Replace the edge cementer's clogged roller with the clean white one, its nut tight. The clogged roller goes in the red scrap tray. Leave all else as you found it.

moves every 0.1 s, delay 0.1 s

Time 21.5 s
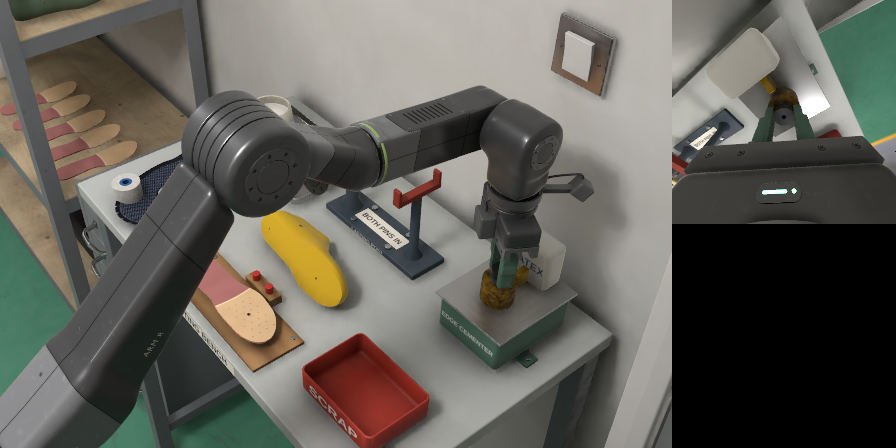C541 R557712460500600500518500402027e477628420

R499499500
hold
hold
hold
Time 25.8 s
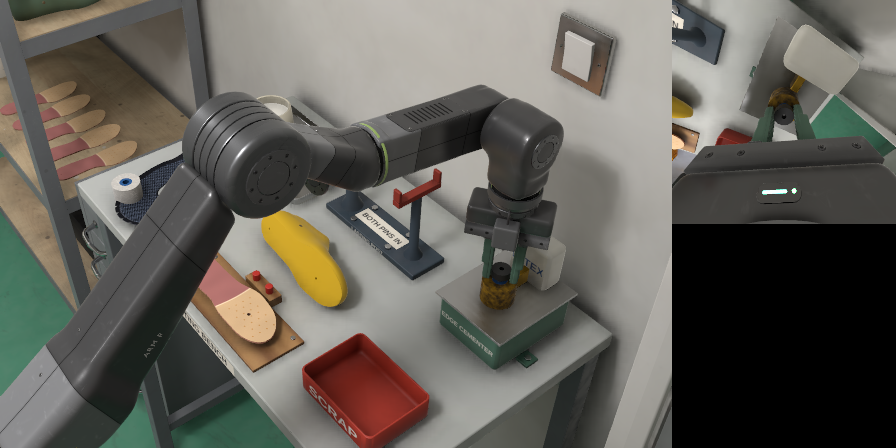C541 R557712460500600500598500478027e477629420

R499499499500444500500
R499499499500444500500
R499499499500444500500
R498499499500444500500
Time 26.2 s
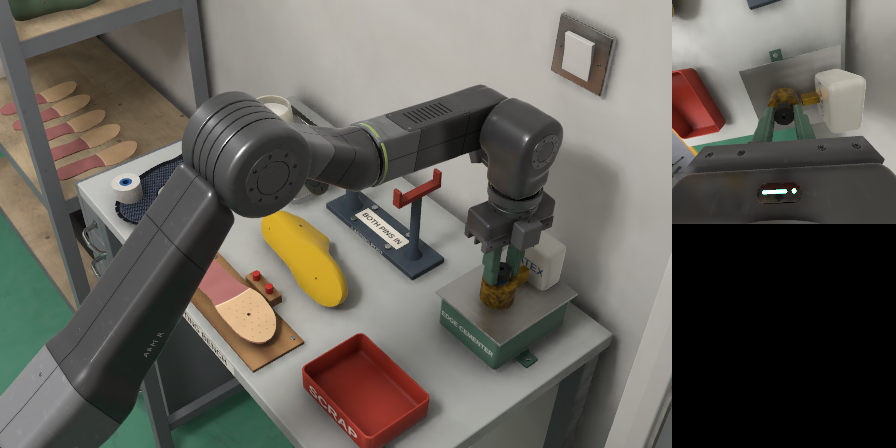C541 R557712460500600500582500557027e477628420

R498499500500444500500
R498499500500444500500
R499499499500444500500
R499499499500444500500
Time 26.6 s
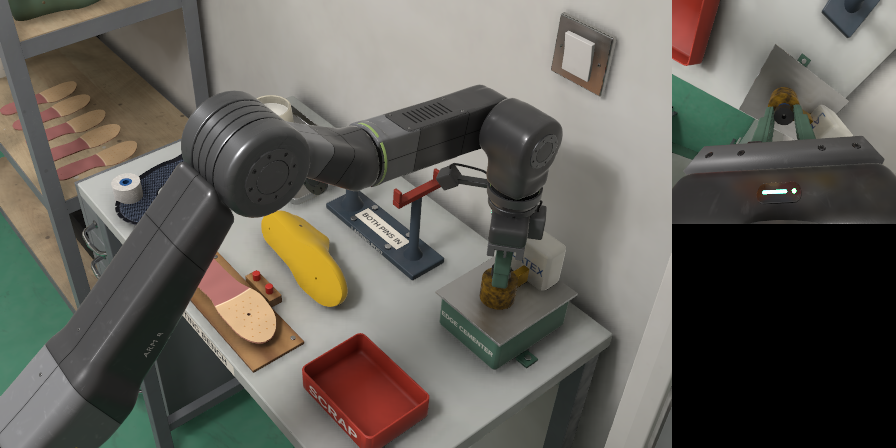C541 R557712460500600500513500599027e477628420

R499499499500444500500
R499499499500444500500
R498499499500444500500
R498499499500444500500
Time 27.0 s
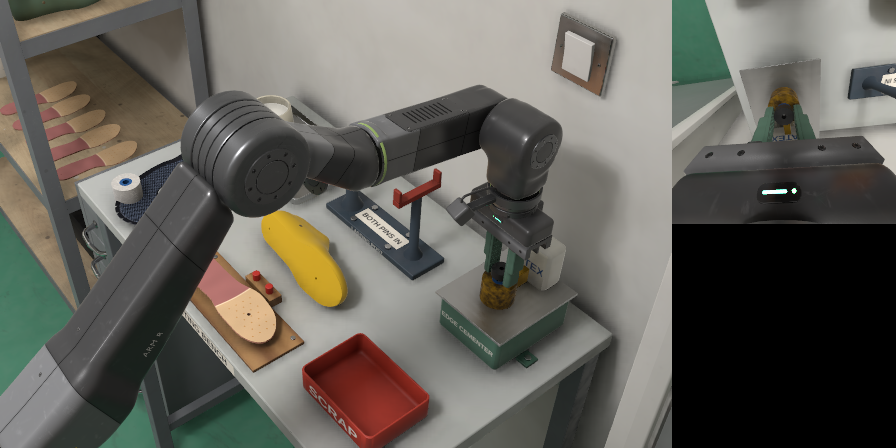C541 R557712460500600500435500576027e477628420

R498499499500444500500
R498499499500444500500
R499499499500444500500
R499499499500444500500
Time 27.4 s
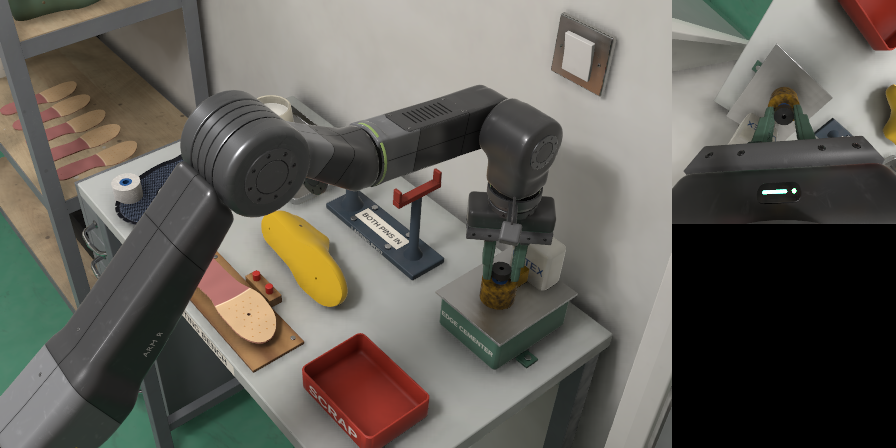C541 R557712460500600500400500502027e477628420

R499499499500444500500
R498499499500444500500
R498499499500444500500
R498499499500444500500
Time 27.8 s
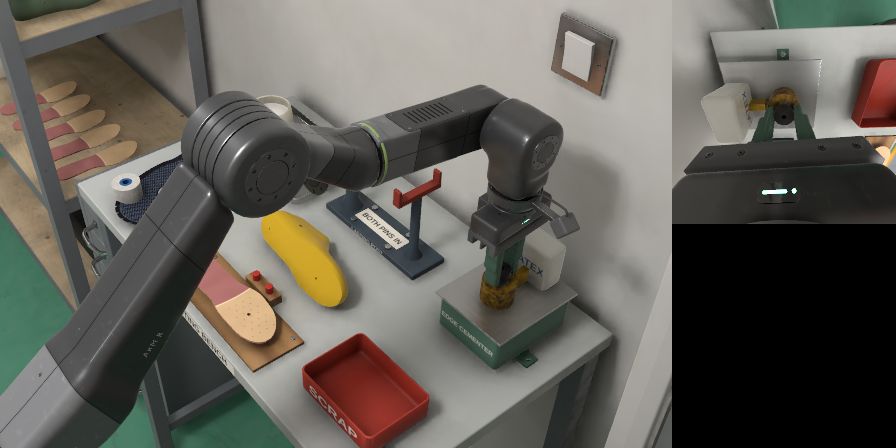C541 R557712460500600500431500427027e477628420

R499499499500444500500
R499499499500447500510
R499499499500462500508
R499499499500478500500
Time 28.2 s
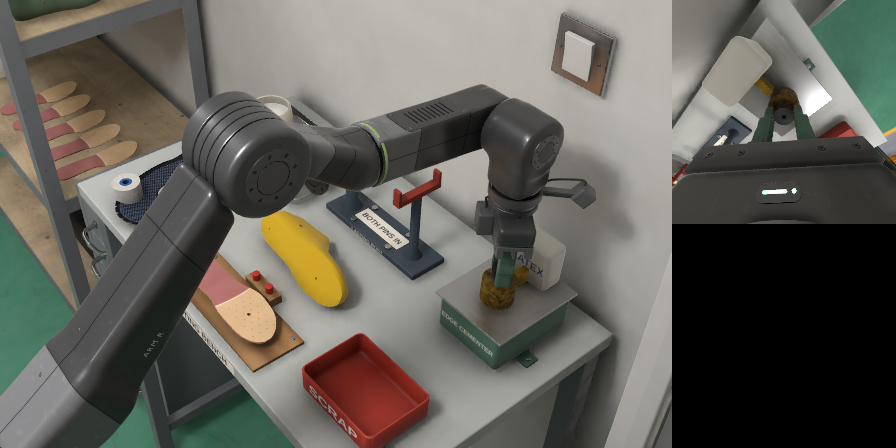C541 R557711460500600500506500400027e477628420

R498499500500490500500
R498499500
hold
hold
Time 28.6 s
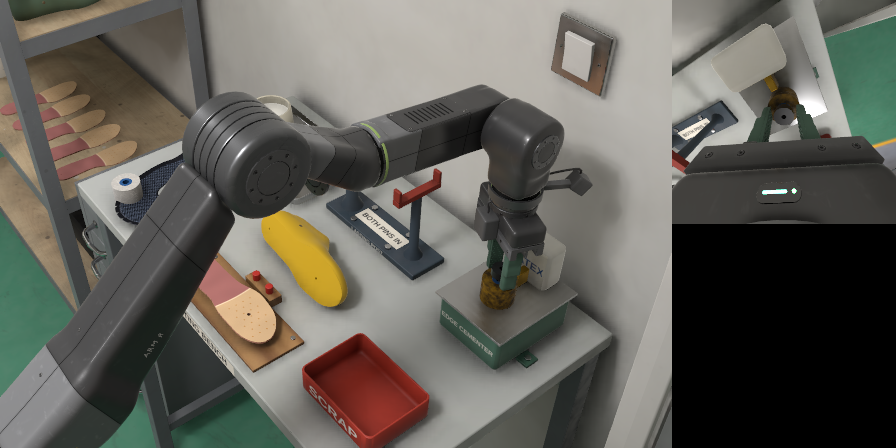C541 R557712460499600500526500404035e477628420

hold
hold
R499499500500522499500
R499499500500545499500
R498498499500554500500
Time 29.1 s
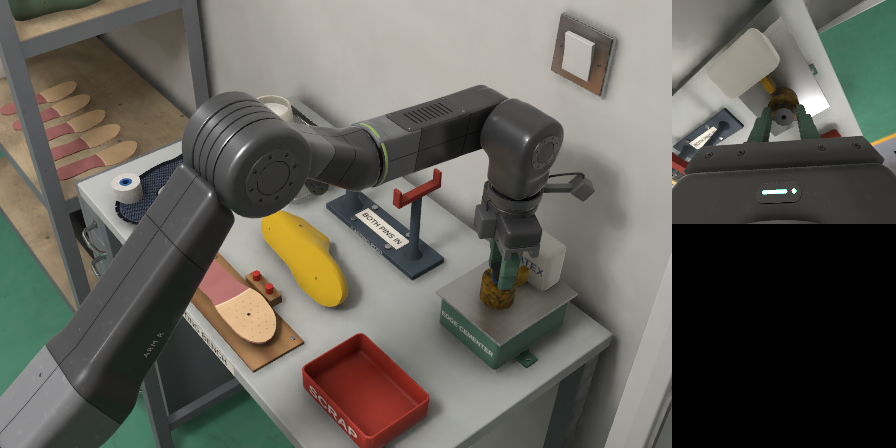C541 R557712460500600500504500400035e477628420

R498498499500555500500
R499499500500556500500
R499499500500556500500
R499499499500556500500
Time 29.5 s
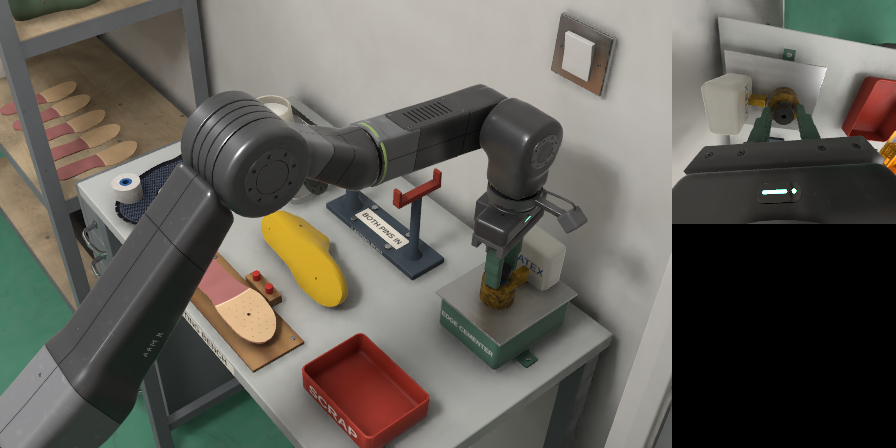C541 R557712460500600500429500429035e477628420

R499499499500556500500
R499499500500556500500
R498499500500556500500
R498499499500556500500
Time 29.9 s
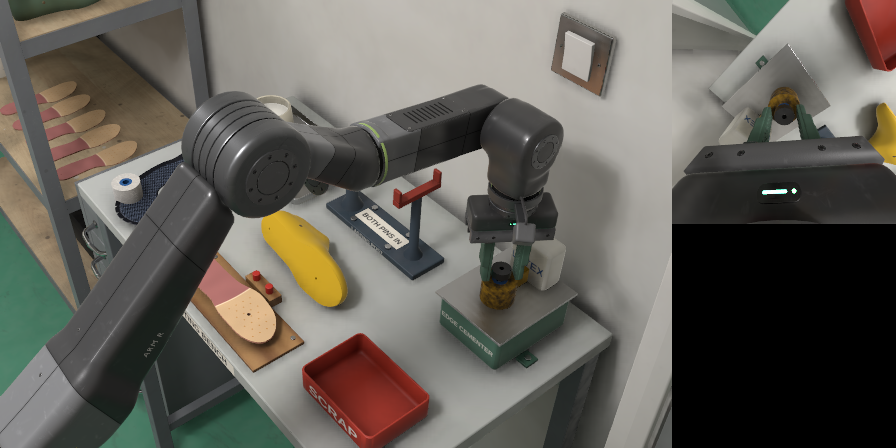C541 R557712460500600500400500505035e477628420

R499499499500555500500
R499499500500555500500
R499499500500556500500
R498499499500556500500
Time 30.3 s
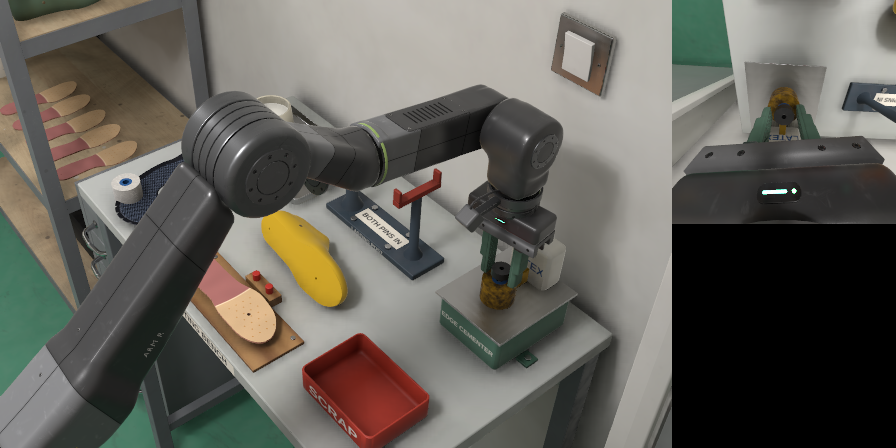C541 R557712460500600500436500577035e477628420

R498499499500556500500
R499498499500556500500
R499499500500556500500
R499499500500556500500
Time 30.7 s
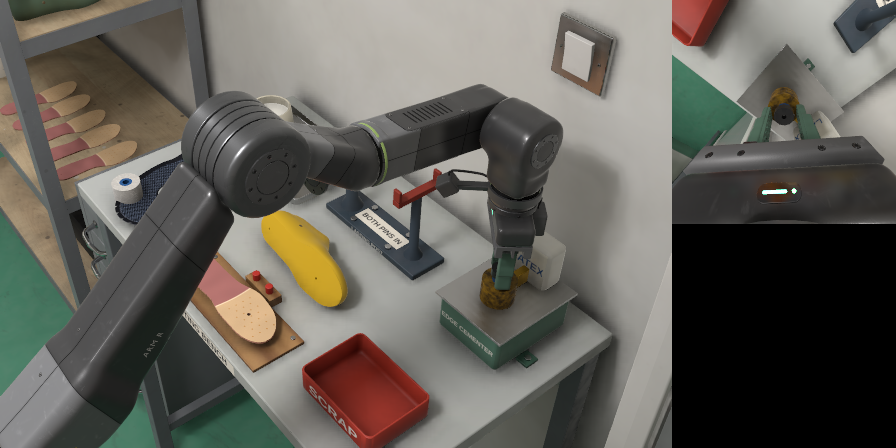C541 R557711460500600500515500599035e477628420

R499499500500556500500
R499499499500556499500
R498499499500556499500
R498498500500556500500
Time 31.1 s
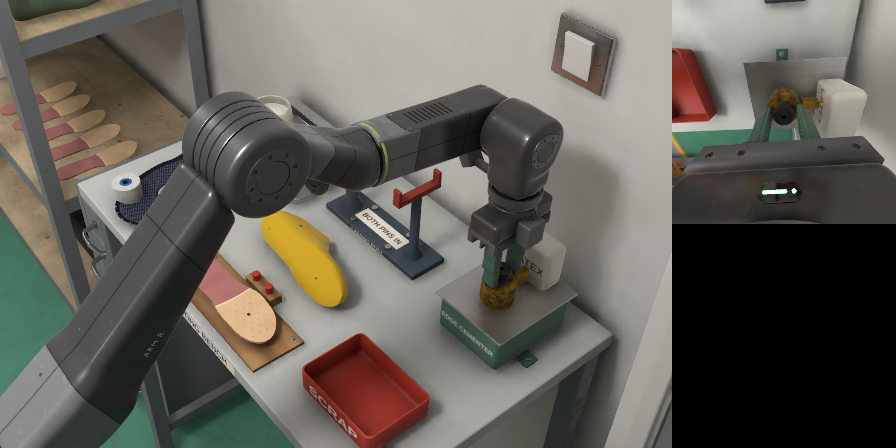C541 R557712460500600500583500555035e477628420

R499499500500556500500
R499500499500556500500
R498499499500553500485
R498498499500538500500
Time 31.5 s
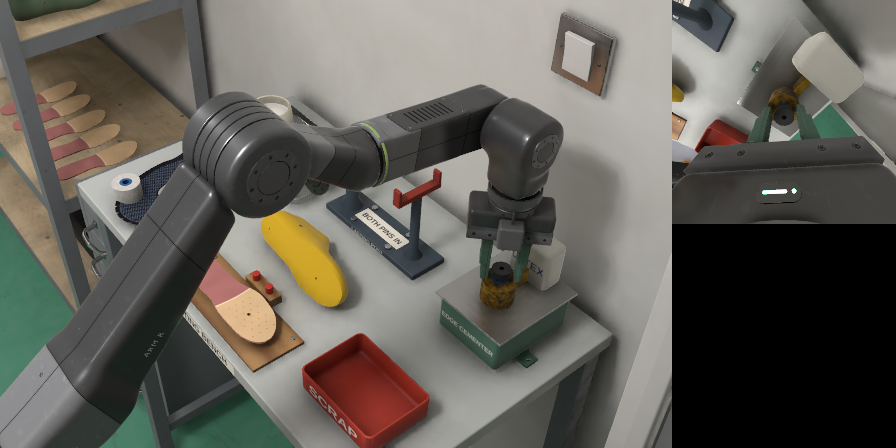C541 R557712460500600500597500475035e477629420

R499498500500522499500
R499499500500509499500
hold
R498499499500500500500
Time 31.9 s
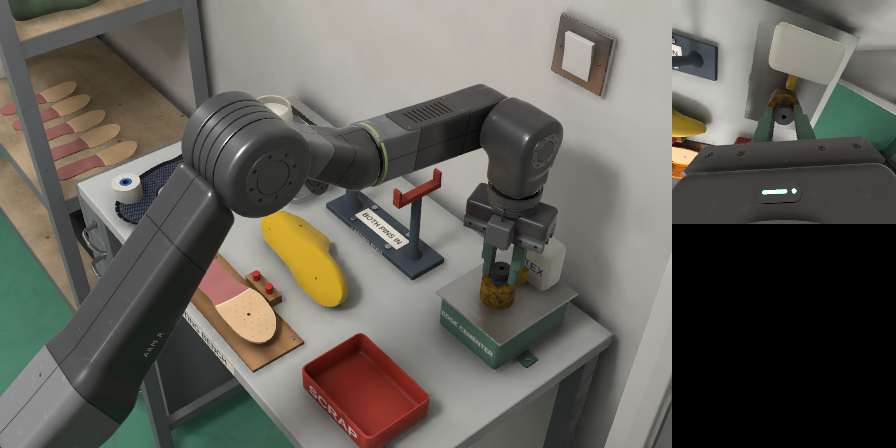C541 R557711460500600500586500448027e477628420

hold
hold
R498499499500500500504
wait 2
R498499500500478500500
R498499500500456500500
R498499500500446500500
R499499499500445500500
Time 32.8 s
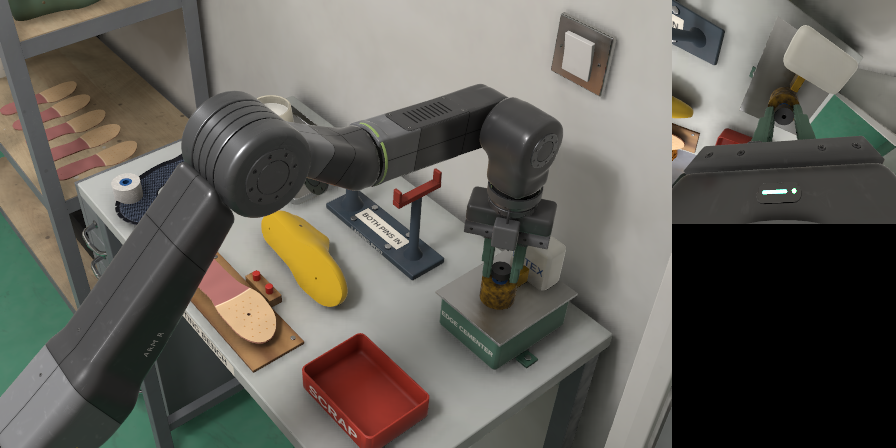C541 R557711460500600500597500477027e477628420

R499499499500444500500
R499499499500444500500
R498499500500444500500
R498499500500444500500
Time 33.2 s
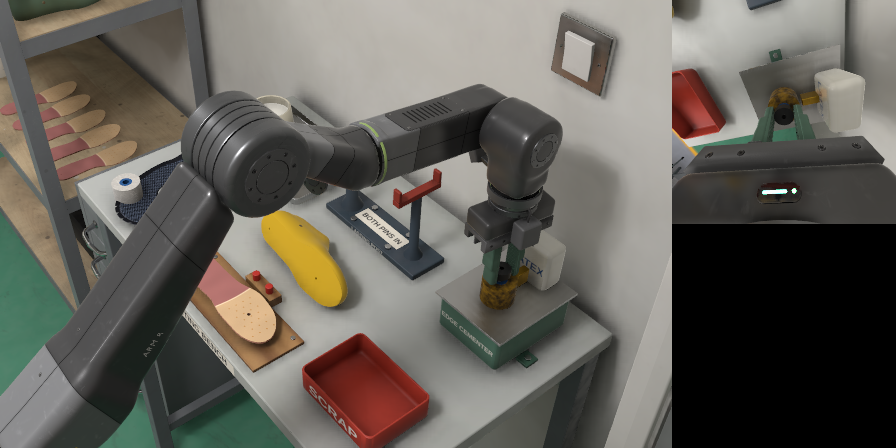C541 R557711460500600500582500557027e477628420

R498499500500444500500
R499499500500444500500
R499499500500444500500
R499499500500444500500
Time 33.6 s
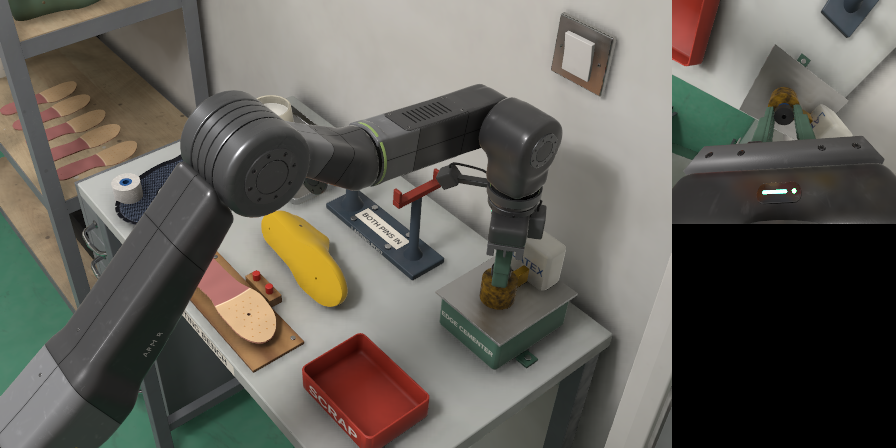C541 R557711460500600500513500599027e477628420

R499499500500444500500
R499499500500444500500
R499499500500444500500
R499499500500444500500
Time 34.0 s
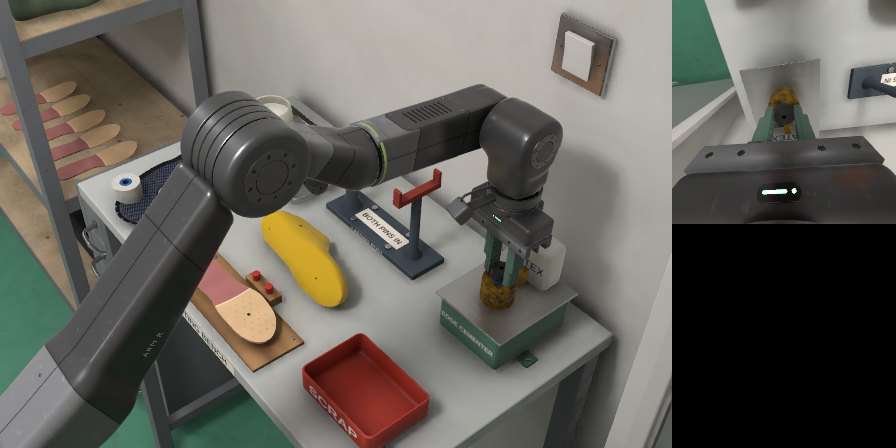C541 R557711460500600500435500576027e477628420

R499499500500444500500
R498499500500444500500
R498499500500444500500
R498499500500444500500
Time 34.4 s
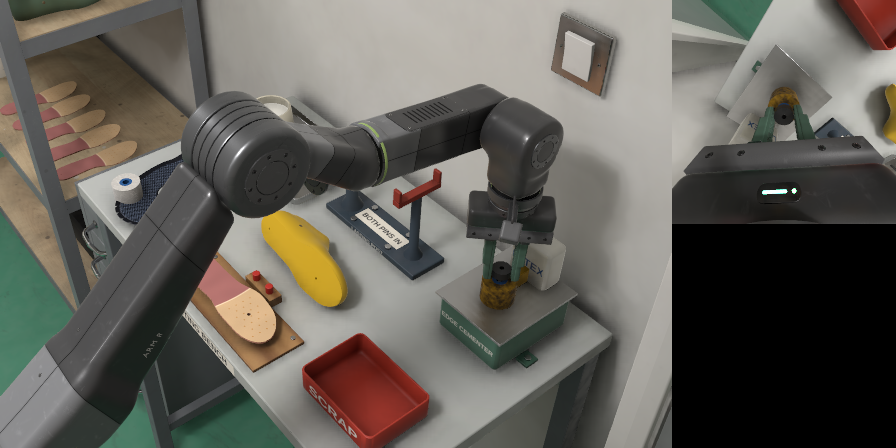C541 R557711460500600500400500503027e477628420

R498499500500444500500
R498499500500444500500
R498499500500444500500
R498499500500444500500
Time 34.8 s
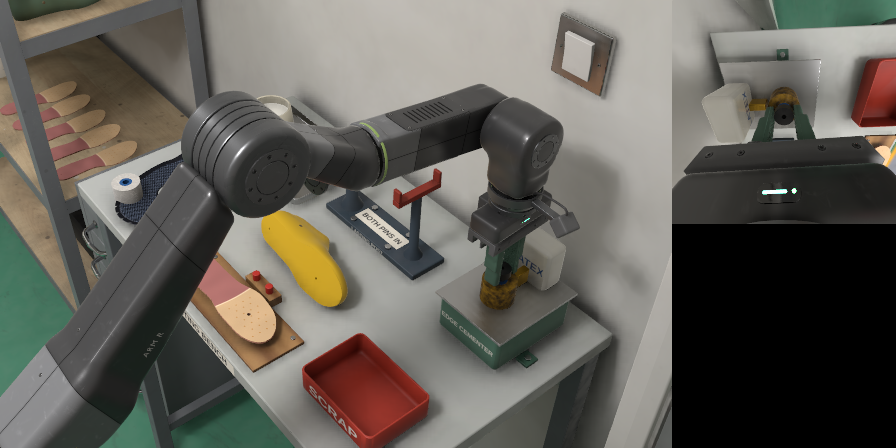C541 R557711460500600500431500428027e477628420

R498499500500444500500
R498499500500447500510
R498499500500462500508
R498499500500478500500
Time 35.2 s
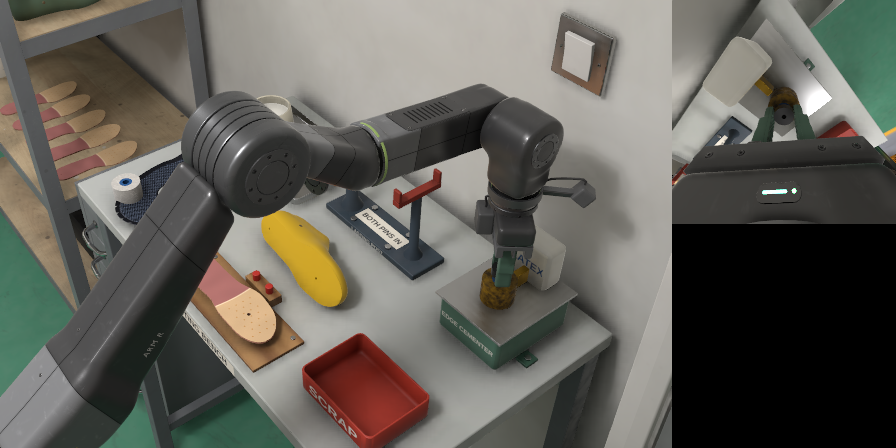C541 R557711460500600500505500400027e477628420

R498499500500490500500
R499499499
hold
hold
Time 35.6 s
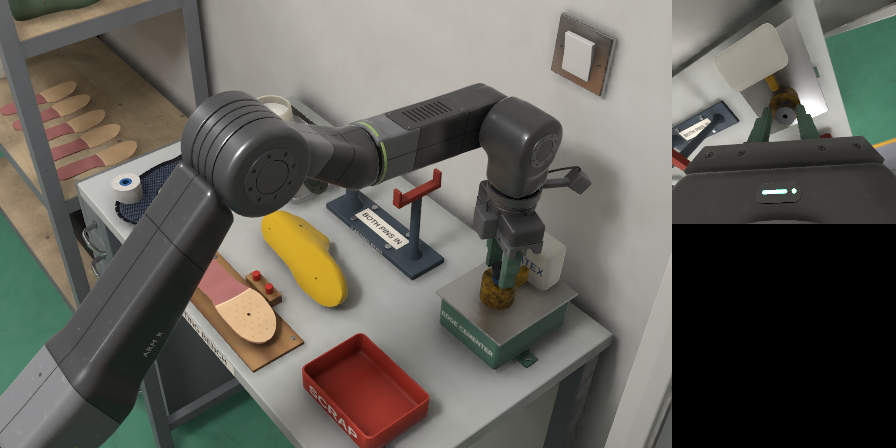C541 R557711461500600500526500403035e477628420

hold
hold
R499499499500522500500
R499499499500544500500
R499499499500553500500
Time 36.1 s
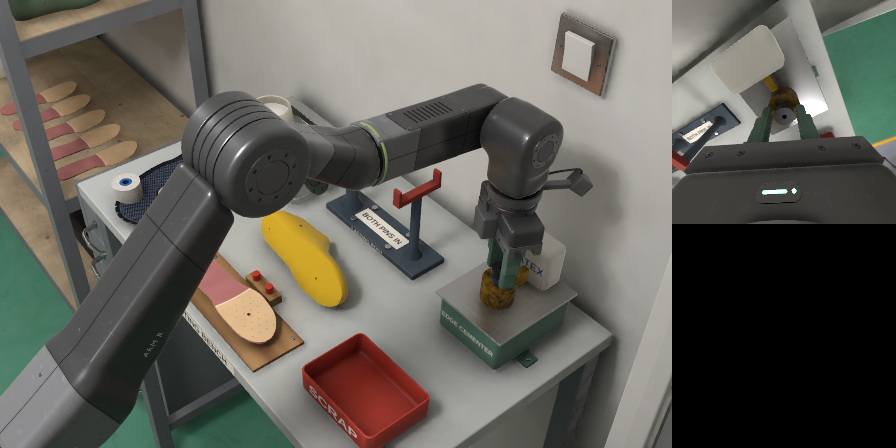C541 R557711460500600500513500401035e477628420

R498499500500555500500
R498499500500556500500
R499499499500556500500
R499499499500556500500
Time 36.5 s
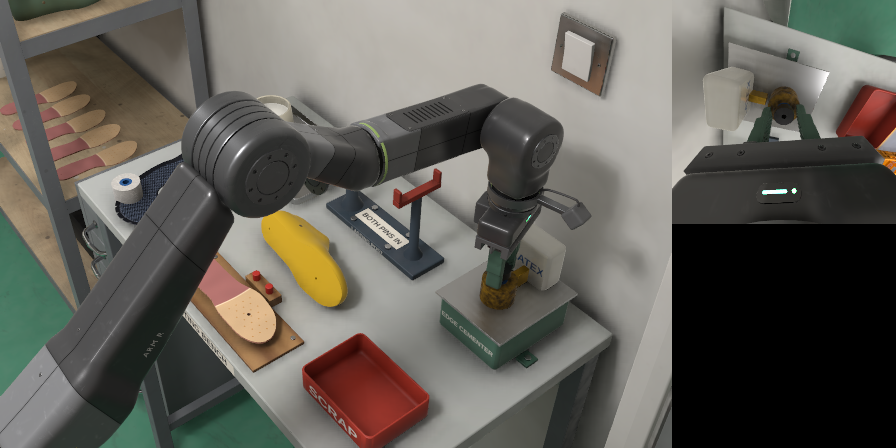C541 R557711460500600500437500422035e477628420

R499499499500556500500
R498498500499555500500
R499498500499555500500
R499499500500556500500
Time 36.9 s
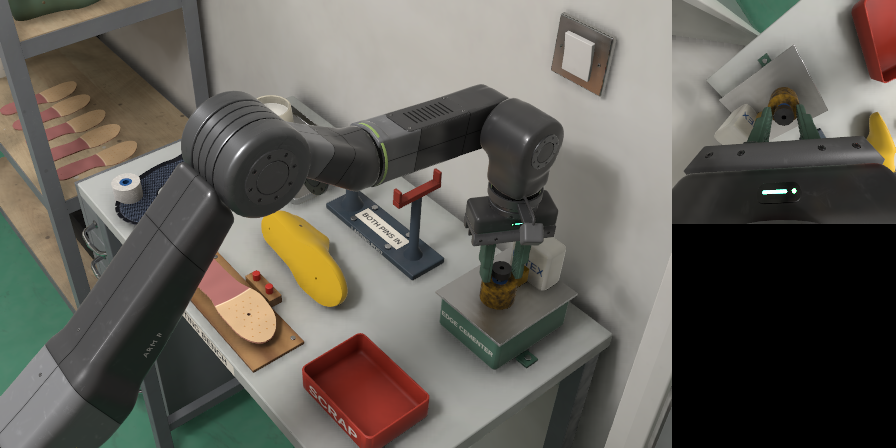C541 R557711460500600500400500494035e477628420

R499499499500556500500
R498499499500556500500
R498499499500556500500
R499499499500556499500
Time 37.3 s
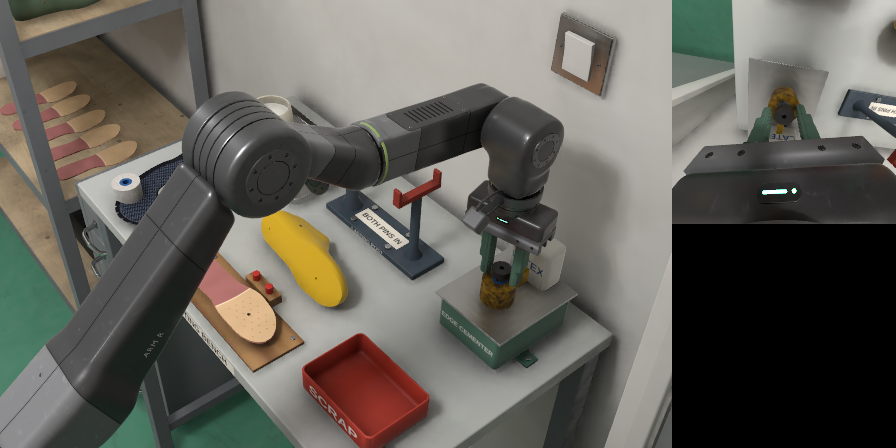C541 R557711460500600500429500570035e477628420

R499499499500556499500
R499499500500556500500
R499499500500556500500
R499499500500556500500
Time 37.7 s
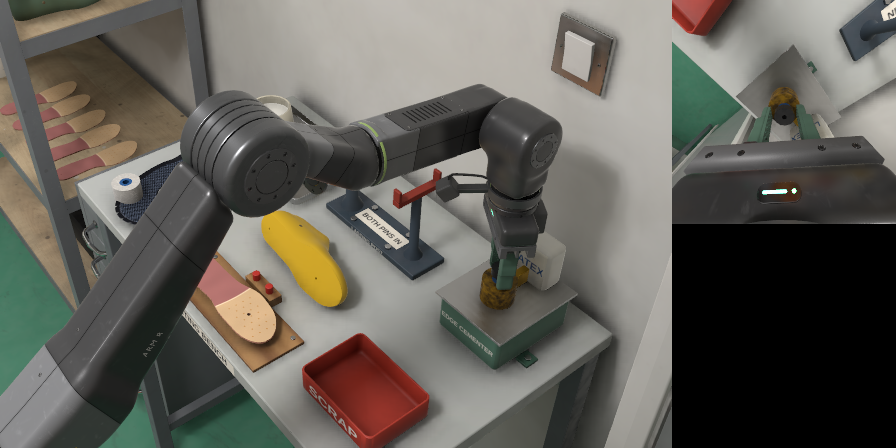C541 R557711460500600500504500600035e477628420

R498499499500556500500
R498499499500556500500
R499499499500556499500
R499499500500555499500
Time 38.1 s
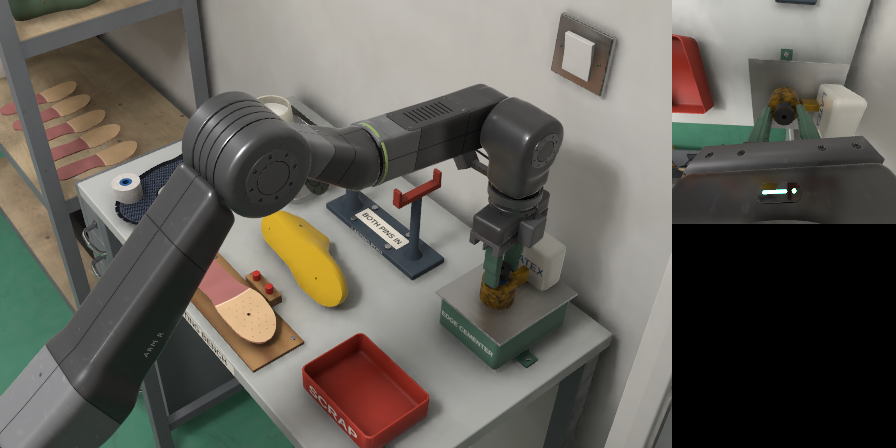C541 R557711460500600499577501564035e477628420

R498499500500555500500
R499499499501556500500
R499498499500553499486
R499498499500539500500
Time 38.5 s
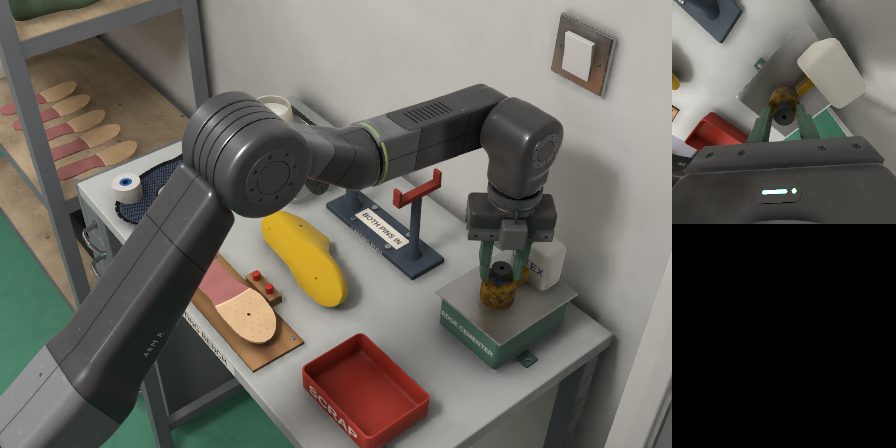C541 R557711460500600500599500486035e477628420

R498499500500522500500
R499500499500510500500
hold
hold
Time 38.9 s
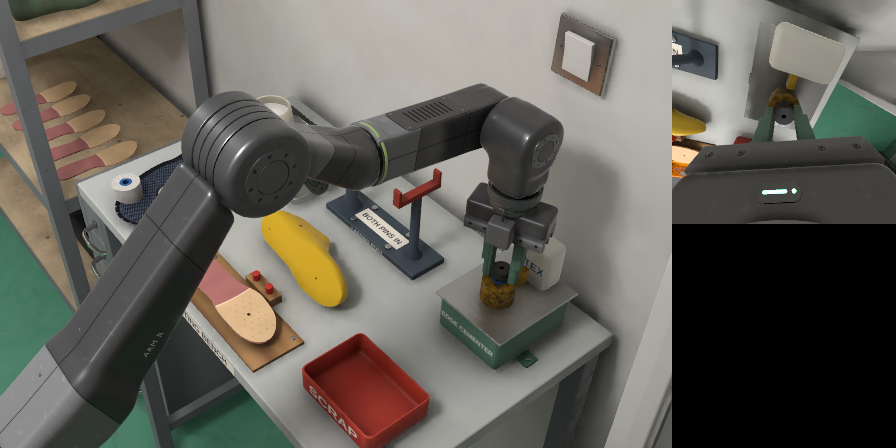C541 R557711460500600500586500449027e477628420

R499499500500499500494
hold
hold
R499499499500478499500
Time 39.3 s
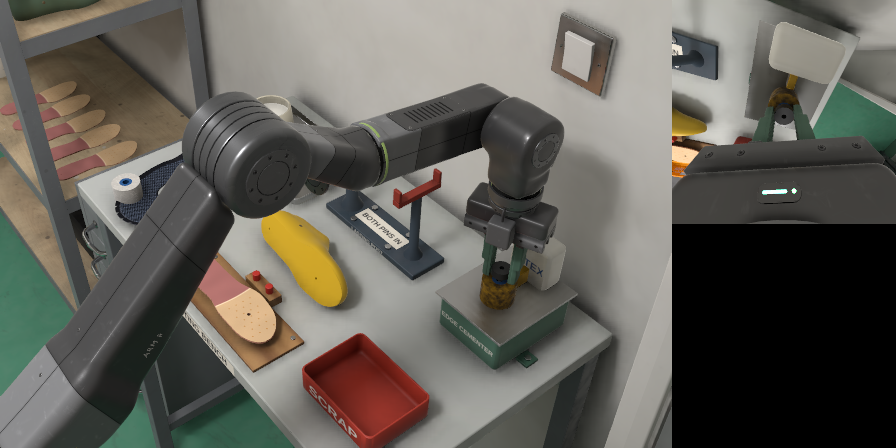C541 R557711460499600500586500449026e477628420

R499499499500456500500
R499499499500447500500
R499499500500445500500
R499499500500444500500
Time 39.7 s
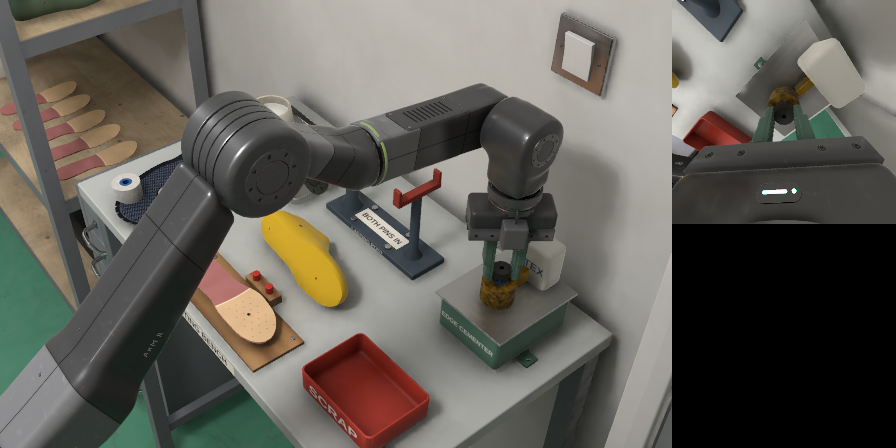C541 R557711460500600500600500508026e477628420

R499499500501444500500
R499499499500444500500
R499499499500444500500
R498499499500444500500
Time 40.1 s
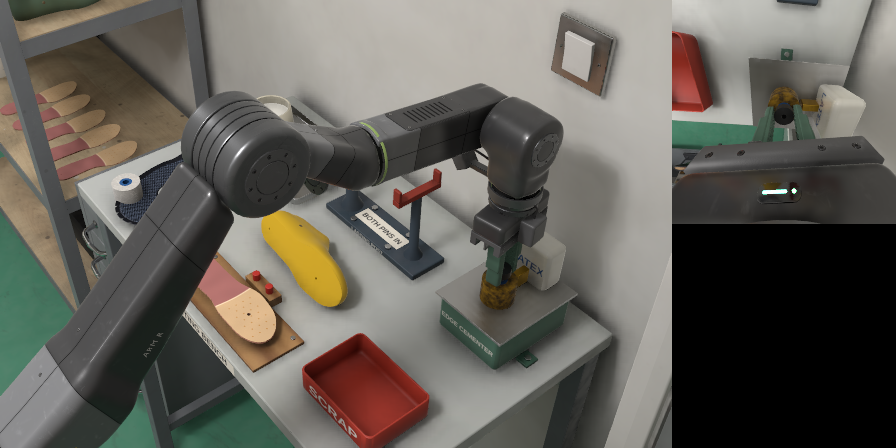C541 R557711460500600500560500580026e477628420

R498499499500444500500
R498499499500444500500
R498499499500444500500
R498499499500444500500
